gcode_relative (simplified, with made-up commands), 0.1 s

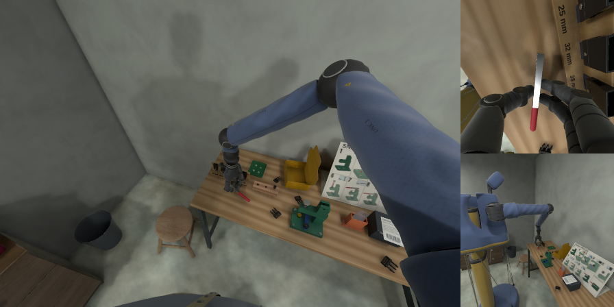R 694 109 48, -4 -8 -100, 87 -49 0, 6, tips 0 -15 176, 15 14 178, -15 13 178. Base. Camera 139 15 878, 69 15 -70, 20 -98 0

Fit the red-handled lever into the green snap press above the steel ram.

G91 G1 X0.0 Y0.1 Z1.0 A0.0 B0.0 C0.0 S0.0
